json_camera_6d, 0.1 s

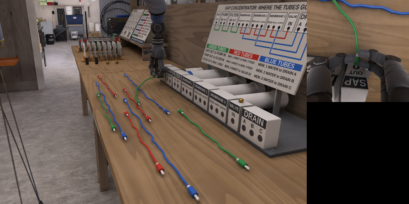R 23 -138 1492, 0 95 32, -37 -30 88, 4, tips 0 -16 160, 15 8 161, -15 12 161. Base. Camera 391, 0 -95 -32
{"arm": {"position": [0.023, -0.138, 1.492], "rotation": [-0.927, 0.121, -0.354, -0.374, -0.297, 0.878], "gripper": 0.004, "thumb": [0.000, -0.016, 0.160], "index": [0.015, 0.008, 0.161], "middle": [-0.015, 0.012, 0.161]}, "base": [0.000, 0.000, 0.000]}

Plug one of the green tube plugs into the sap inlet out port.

{"arm": {"position": [0.033, -0.140, 1.494], "rotation": [-0.926, 0.124, -0.357, -0.378, -0.298, 0.877], "gripper": 0.000, "thumb": [0.000, 0.002, 0.148], "index": [0.015, -0.005, 0.153], "middle": [-0.015, -0.004, 0.152]}, "base": [0.000, 0.000, 0.000]}
